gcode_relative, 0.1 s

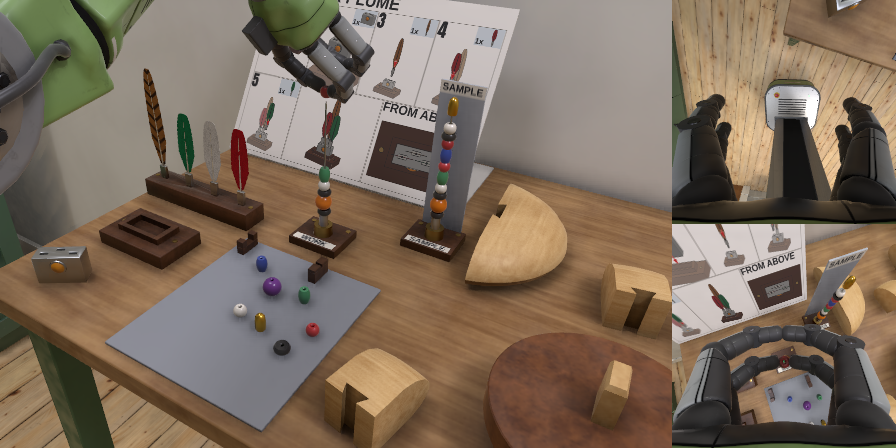R 717 -289 211, 53 -34 -78, -54 -84 0, 0, tips 18 -7 130, 18 5 130, -18 13 130, -18 -13 130. L 381 76 127, 0 0 -100, 0 -100 0, 126, tips 18 74 147, 18 -74 147, -18 -74 147, -18 74 147. Base. Camera 121 -459 405, 82 23 -53, 29 -96 3

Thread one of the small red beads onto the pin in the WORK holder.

T1 G91 G1 X-1.0 Y0.4 Z-2.8
